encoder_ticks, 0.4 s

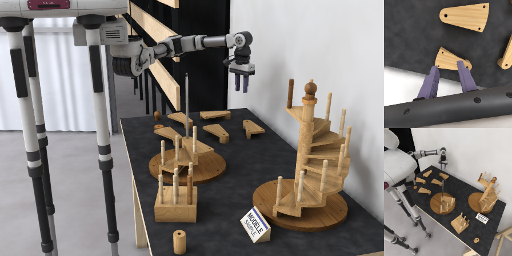R joints -52 92 81 103 86 99 100, 742 9 237, 1 1 -100, -49 87 0, 34. Torso joints 683. Base. Camera 118 -1687 746, 21 91 -36, 97 -23 0
1456,3097,2964,3214,3032,3171,3186,34,683,0,0,2048

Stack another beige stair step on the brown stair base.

1314,3058,3006,3266,3101,3123,3383,74,683,0,0,2048
